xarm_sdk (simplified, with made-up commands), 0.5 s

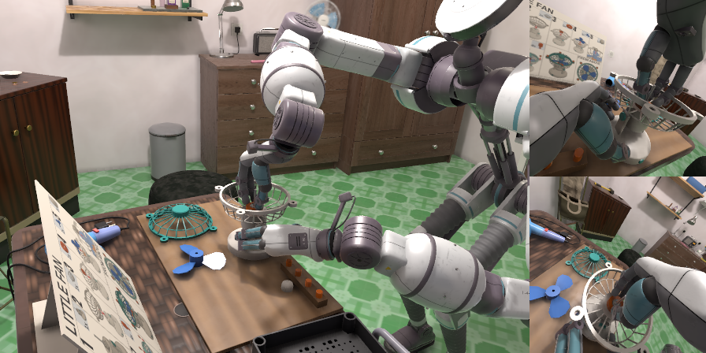R 805 5 859, 1 -1 -100, 1 -100 1, 21, tips 20 41 151, 34 80 154, 9 84 154. L 805 48 775, 3 -84 -55, -98 7 -16, 73, tips 19 -10 153, 30 -112 155, 9 -94 154. Base. Camera 1246 836 1338, -45 -80 -40, -88 47 5
right.set_servo_cartesian([805.1, 4.9, 859.0, 179.6, -0.5, 0.7])
right.set_gripper_position(150)
right.move_thumb(19.9, 41.0, 150.6)
right.move_index(33.7, 80.3, 153.6)
right.move_middle(9.0, 84.5, 154.0)
left.set_servo_cartesian([805.2, 47.7, 775.4, -163.2, -55.2, -108.1])
left.set_gripper_position(523)
left.move_thumb(19.3, -9.5, 153.5)
left.move_index(30.1, -111.9, 154.6)
left.move_middle(8.5, -94.3, 154.5)
base.move(0.0, 0.0, 0.0)

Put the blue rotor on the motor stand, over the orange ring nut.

right.set_servo_cartesian([805.4, 6.7, 894.8, 179.7, -0.2, 0.4])
right.set_gripper_position(418)
right.move_thumb(21.5, 18.6, 152.9)
right.move_index(33.2, 97.6, 154.4)
right.move_middle(9.1, 97.2, 154.5)
left.set_servo_cartesian([806.0, 47.9, 774.3, -163.5, -55.3, -107.9])
left.set_gripper_position(525)
left.move_thumb(19.4, -8.3, 153.5)
left.move_index(30.3, -111.7, 154.4)
left.move_middle(8.3, -93.0, 154.3)
base.move(0.1, 0.0, 0.0)
